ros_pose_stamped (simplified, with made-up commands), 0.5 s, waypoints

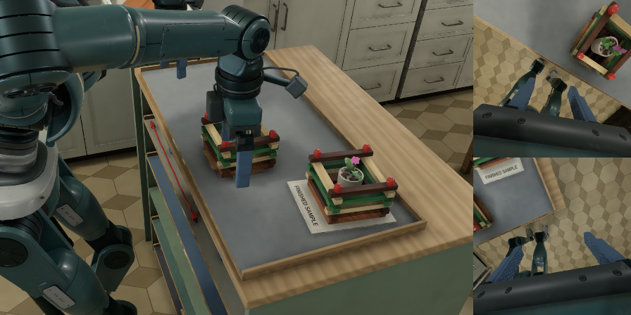R 367 -311 290, 0 0 -100, 0 -100 0, 110. L 309 121 226, 0 0 -100, 46 -89 0, 60. Base. Camera 221 -937 781, 18 77 -61, 98 -19 5
right_pose: {position: {x: 0.3666, y: -0.3109, z: 0.2903}, orientation: {x: -1.000, y: 0.000, z: 0.000, w: 0.000}}
right_gripper: {position: 0.1100}
left_pose: {position: {x: 0.3087, y: 0.1212, z: 0.2257}, orientation: {x: -0.971, y: -0.239, z: -0.002, w: 0.002}}
left_gripper: {position: 0.0599}
base: {forward: 0.0000, left: 0.0000, turn_left: 0.000}

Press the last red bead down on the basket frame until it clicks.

finished: true
